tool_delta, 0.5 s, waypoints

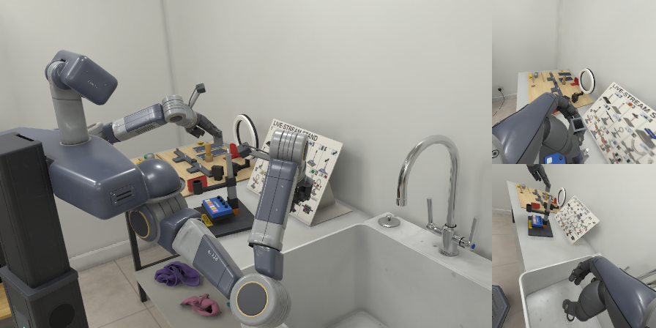R 48 536 1074, -17 98 6, 32 0 95, 35, tips 15 22 125, 23 71 125, 7 72 125, -10 41 66, -22 39 59. L -142 513 1657, 66 71 25, 36 0 -93, 21, tips 15 -28 124, 24 -64 125, 7 -64 125, -10 -43 56, -22 -42 51. Base. Camera 828, -3 36 93, 100 8 0

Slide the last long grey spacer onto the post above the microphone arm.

R500500500500500500501t500500500r500500500l500500499 L510526516500499499486t502486497i499507498m500507498r500500500l500500500 B500500500
